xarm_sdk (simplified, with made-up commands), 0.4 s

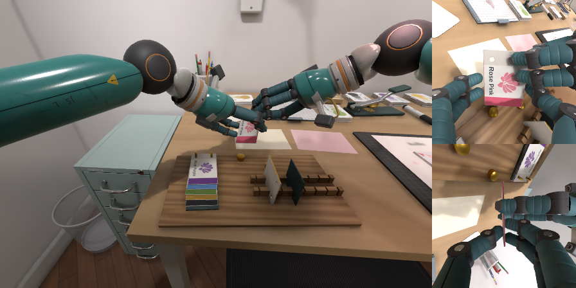R 565 -106 108, 34 73 -59, -40 69 61, 0, tips 0 -8 145, 12 8 146, -12 7 146. L 553 -77 79, 34 -70 -62, -63 -66 40, 59, tips 0 39 146, 12 -38 147, -12 -38 146. Base. Head -1 35. Camera 195 -2 285, 82 -1 -57, -2 -100 0
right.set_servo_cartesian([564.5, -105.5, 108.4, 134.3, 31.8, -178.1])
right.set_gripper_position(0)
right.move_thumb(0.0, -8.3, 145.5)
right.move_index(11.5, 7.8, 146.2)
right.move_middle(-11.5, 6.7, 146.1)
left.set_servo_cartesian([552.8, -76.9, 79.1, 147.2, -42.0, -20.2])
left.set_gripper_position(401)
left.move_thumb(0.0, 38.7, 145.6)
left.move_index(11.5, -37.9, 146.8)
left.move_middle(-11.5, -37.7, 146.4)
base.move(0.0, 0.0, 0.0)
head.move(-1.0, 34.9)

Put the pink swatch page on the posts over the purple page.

right.set_servo_cartesian([564.5, -105.5, 108.5, 134.3, 31.8, -178.1])
right.move_thumb(0.0, -4.2, 143.7)
right.move_index(11.5, 4.1, 144.7)
right.move_middle(-11.5, 3.3, 144.6)
left.set_servo_cartesian([552.7, -76.9, 79.1, 147.2, -42.1, -20.1])
left.set_gripper_position(275)
left.move_thumb(0.0, 36.1, 145.7)
left.move_index(11.5, -34.9, 146.9)
left.move_middle(-11.5, -35.0, 146.4)
base.move(-0.2, -0.2, 0.0)
